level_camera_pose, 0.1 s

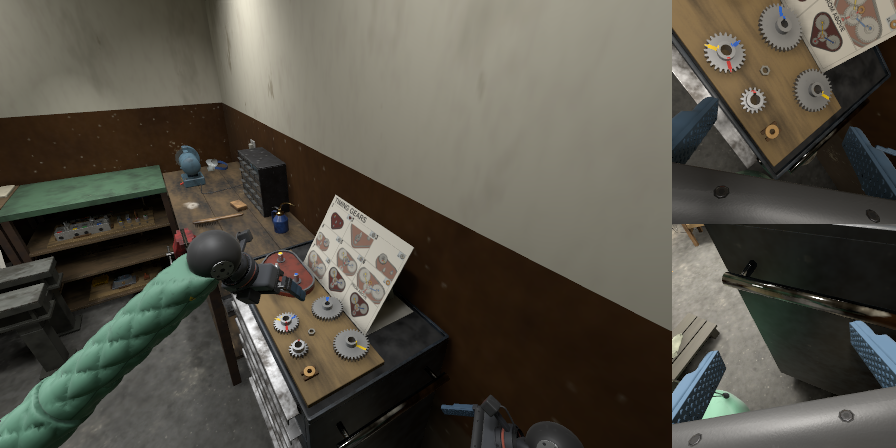R 231 721 352, -72 57 40, 45 -4 89, 110. L -131 476 521, 37 83 42, 92 -27 -28, 110. Base. Camera 730, 0 49 87, 100 0 0
R558680338428557540545496589110 L467619380537583542592473472110 B500500500

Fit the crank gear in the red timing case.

L475623381530587540595474483110
